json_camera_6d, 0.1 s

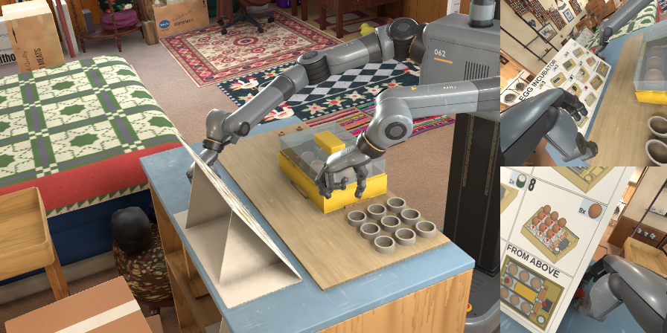R -121 87 1649, 26 93 26, -88 33 -34, 7, tips 17 30 123, 25 62 124, 6 44 66, -13 41 59. L 214 57 1296, 9 85 52, 96 6 -26, 51, tips 17 -13 124, 27 -80 124, 6 -80 125, -13 -40 67. Base. Camera 1704, -9 -85 -51
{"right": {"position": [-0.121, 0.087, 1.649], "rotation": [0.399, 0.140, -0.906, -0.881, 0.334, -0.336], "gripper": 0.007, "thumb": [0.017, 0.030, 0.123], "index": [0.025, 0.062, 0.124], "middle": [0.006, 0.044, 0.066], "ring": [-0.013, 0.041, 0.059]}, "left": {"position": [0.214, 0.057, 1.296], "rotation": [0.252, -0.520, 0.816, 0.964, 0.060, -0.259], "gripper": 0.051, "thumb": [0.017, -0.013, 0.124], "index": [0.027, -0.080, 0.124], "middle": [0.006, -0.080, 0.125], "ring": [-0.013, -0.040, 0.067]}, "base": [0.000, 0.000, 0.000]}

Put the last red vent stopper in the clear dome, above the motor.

{"right": {"position": [-0.121, 0.082, 1.649], "rotation": [0.400, 0.140, -0.906, -0.879, 0.337, -0.336], "gripper": 0.000, "thumb": [0.017, 0.035, 0.122], "index": [0.024, 0.056, 0.123], "middle": [0.006, 0.044, 0.066], "ring": [-0.013, 0.041, 0.058]}, "left": {"position": [0.214, 0.057, 1.296], "rotation": [0.252, -0.520, 0.816, 0.964, 0.059, -0.260], "gripper": 0.050, "thumb": [0.017, -0.013, 0.124], "index": [0.026, -0.080, 0.124], "middle": [0.006, -0.080, 0.125], "ring": [-0.013, -0.040, 0.067]}, "base": [0.000, 0.000, 0.001]}
